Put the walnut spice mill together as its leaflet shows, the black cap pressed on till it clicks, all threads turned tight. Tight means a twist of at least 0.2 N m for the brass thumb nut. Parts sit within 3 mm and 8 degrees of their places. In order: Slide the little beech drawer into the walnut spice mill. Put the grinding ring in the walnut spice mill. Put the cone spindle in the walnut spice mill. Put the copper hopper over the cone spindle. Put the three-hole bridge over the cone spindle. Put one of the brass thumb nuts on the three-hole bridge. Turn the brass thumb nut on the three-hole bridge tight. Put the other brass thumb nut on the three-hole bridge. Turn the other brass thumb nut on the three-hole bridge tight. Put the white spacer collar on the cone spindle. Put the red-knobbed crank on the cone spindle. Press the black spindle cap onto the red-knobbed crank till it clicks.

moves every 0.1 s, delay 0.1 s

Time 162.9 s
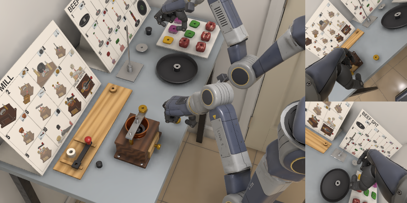C550 R516729524498600497408500540022t516521606i517573608m506544574r490540566l479539559e574731474 L521755444500600499584500445024t517480607i517426608m506457574r490460566l479461560e557743364

L497524534501498500500
L497523521
L498519508
L499511501
hold
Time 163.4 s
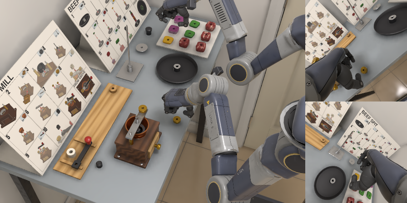C550 R517728527500600500408500538022t516521606i517573608m506544574r490540566l479539559e573730475 L520768461500600499585500447024t517480607i517426608m506457574r490460567l479461560e550740372

hold
hold
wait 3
R500500498
hold
hold
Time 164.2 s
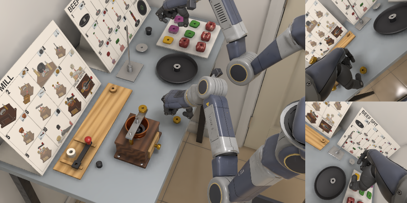C550 R517728527500600500408500538022t516521606i517573608m506544574r490540566l479539559e573730475 L520768461500600500585500447024t517480607i517426608m506457574r490460567l479461560e550741371

hold
L501508499
L500517499
L500520498
L501519498
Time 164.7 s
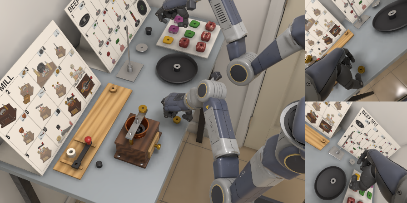C550 R517728527500600500408500538022t516521606i517573608m506544574r490540566l479539559e573731475 L520773460500600500585500447024t517480607i517426608m506457574r490460567l479461560e551741370

L501517499
L501515499
L500509499
hold
hold
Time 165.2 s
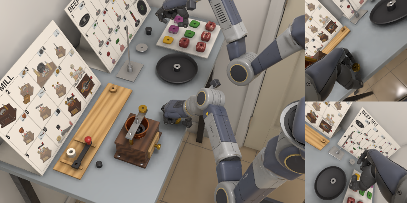C550 R517728527500600500408500538022t516521606i517573608m506544574r490540566l479539559e573730475 L520781460500600500585500447024t517480607i517426608m506457574r490460567l479461560e555743369

Lt500495500i500504500
Lt501488499i501512500
hold
Lt501492500i501505500
Lt499503500i500502499r500500499l500500499
Lt500501498i501506497m500500498r500500497l500500498
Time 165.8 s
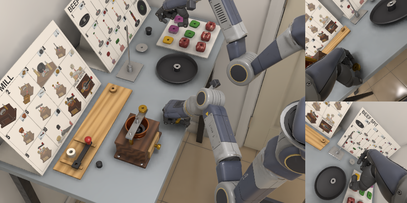C550 R517728527500600500408500538022t516521606i517573608m506544574r490540566l479539559e573730475 L520781460500600500585500447011t517471607i517434609m506457574r490460567l479461560e555743369

Lt500497496i502510495m500500497l500500497
Lt501493497m500500497r500500497l501500497
Lt501490497i502510497m500500497r500500497
Lm500500497r500500497l501499498
Li501511496m500500497r500500497l500500498
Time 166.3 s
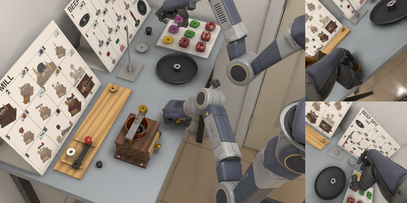C550 R517728527500600500408500538022t516521606i517573608m506544574r490540566l479539559e573730475 L520781460500600500585500447011t517473606i518436608m506457571r490460562l479461556e555743369

Li501511495m500500497r500500497l500500498
hold
Lm500500497r500499497l500499498
hold
Lm500500497l500499498
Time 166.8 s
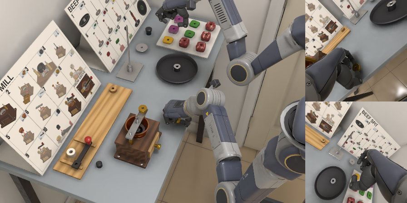C550 R517728527500600500408500538022t516521606i517573608m506544574r490540566l479539559e573730475 L520781460500600500585500447011t517472607i517436608m506457566r491459558l479460553e555743369

L500500500m500499498r499499499
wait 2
Lm500499499r500498499l500499499
hold
L501495499
L501487499
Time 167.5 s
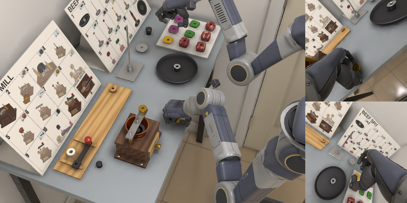C550 R517728527500600500408500538022t516521606i517573608m506544574r490540566l479539559e573730475 L520781461500600500585500447012t517472607i517436608m506455562r490457556l478458551e554742369

L500476499500499500500e489496503
L500466497
L500461491500497500500
L499459481500494500500
L495462470500491500500
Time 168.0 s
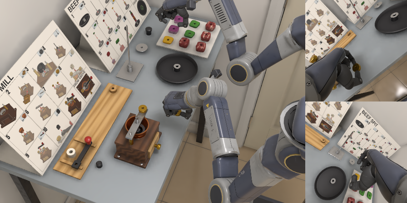C550 R517728527500600500408500538022t516521606i517573608m506544574r490540566l479539559e573730475 L520767459500600500586500449012t517472607i517436608m506455562r490457556l478458551e550741371

L491468462500489500500
L486473458499487500500
L481475459499486499500e497499492
L475476463499486499500e490496494
L469477467499486500500e484493498
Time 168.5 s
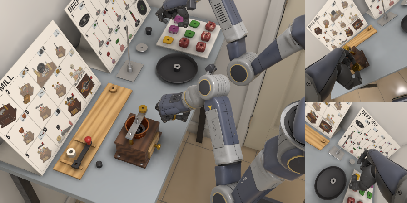C550 R517728527500600500408500538022t516521606i517573608m506544574r490540566l479539559e574730475 L513749439500600500595500469012t517472607i517436608m506455562r490457556l478458551e552741367

L463481472499486500500e480492500
L458486477500485500500e478490501
L459493483500486500500e479490501
L464498489499488500500
L473504494500491501500
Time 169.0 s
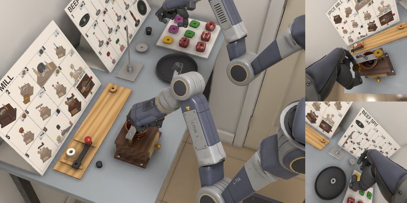C550 R517728527500600500408500538022t516521606i517573608m506544574r490540566l479539559e574730475 L492741425501600500600499496012t517472607i517436608m506455562r490457556l478458551e542737367

L483509497500494501500
L492510498
L498505499
hold
hold
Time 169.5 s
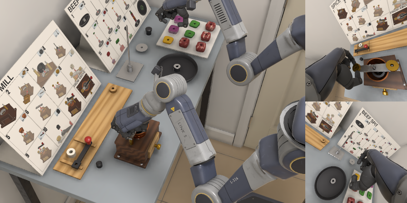C550 R517728527500600500408500538022t516521606i517573608m506544574r490540566l479539559e573731475 L483744424501600500600499506012t517472607i517436608m506455562r490457556l478458551e540736367

hold
L500500500501500501500
L500501501
L501503500
L501504500
L501504499
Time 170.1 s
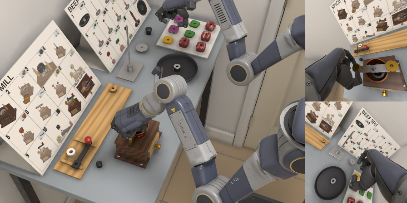C550 R517728527500600500408500538022t516521606i517573608m506544574r490540566l479539559e573731475 L483745424500600500600500506012t517472607i517436608m506455562r490457556l478458551e540736367

L501504499
hold
L501500500
hold
hold
L501500500501508500500
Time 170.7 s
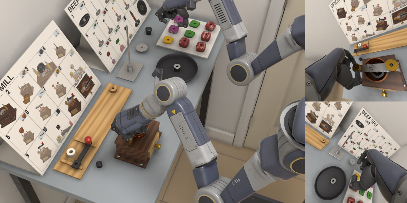C550 R517728527500600500408500538022t516521606i517573608m506544574r490540566l479539559e573730475 L483747424500600501600500506012t517472607i517436608m506455562r490457556l478458551e541737366

L500500500501516500500
L500500500500519500500
L500500500500519500500
L501500500500518500500
L501500500500517501500t501494498i502508496
